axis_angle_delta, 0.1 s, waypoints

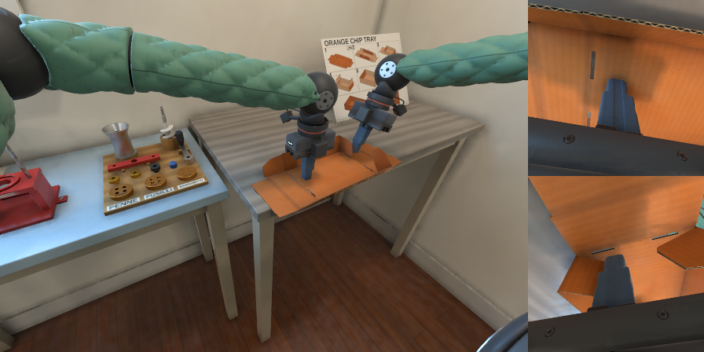R 608 -496 37, -4 34 -94, -99 -14 0, 0. L 572 -320 14, 0 -1 -100, 9 -100 1, 0. Base. Camera 139 -38 384, 75 -28 -60, -36 -93 0

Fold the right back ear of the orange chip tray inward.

right position: 1.0 3.7 0.0; rotation: 0.35 0.87 0.34 0.3
left position: 0.0 0.1 -0.8; rotation: 0.49 0.87 -0.05 0.4
base: 0.0 0.0 0.0
